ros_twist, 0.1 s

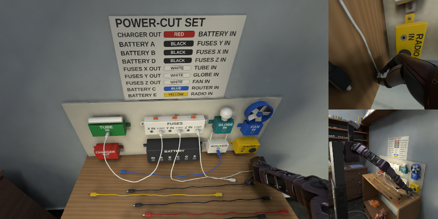R 480 -552 813, -6 -64 -77, 100 -8 0, 3, tips 12 28 105, 13 51 106, 6 37 62, -8 34 55, -18 33 50. Base. Head -8 38. Camera 137 -15 1516, 78 -11 -61, -14 -99 0

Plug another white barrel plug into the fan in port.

twist: {linear: {x: 0.000, y: 0.000, z: 0.000}, angular: {x: 0.00, y: 0.00, z: 0.00}}
gripper: {position: 0.000}
thumb: {thumb_x: 0.009, thumb_y: 0.044, thumb_z: -0.016}
index: {index_x: 0.012, index_y: -0.044, index_z: -0.015}
middle: {middle_x: 0.000, middle_y: 0.000, middle_z: -0.011}
ring: {ring_x: 0.000, ring_y: 0.000, ring_z: 0.000}
little: {little_x: -0.001, little_y: 0.000, little_z: -0.011}
cmd_vel: {linear: {x: 0.000, y: 0.000}, angular: {z: 0.00}}
head: {pan: 0.00, tilt: 0.00}
